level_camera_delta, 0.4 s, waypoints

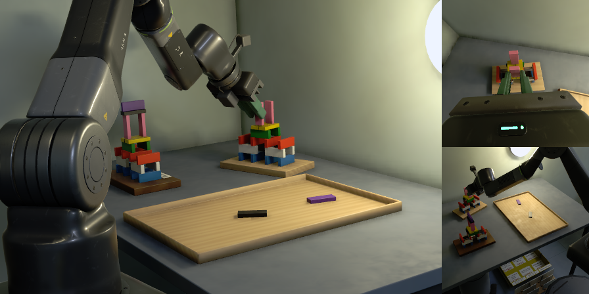R 64 258 1595, 47 71 53, 75 0 -66, 18. Camera 1194, -1 20 98, 100 5 0

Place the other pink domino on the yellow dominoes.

R500502500499499499515
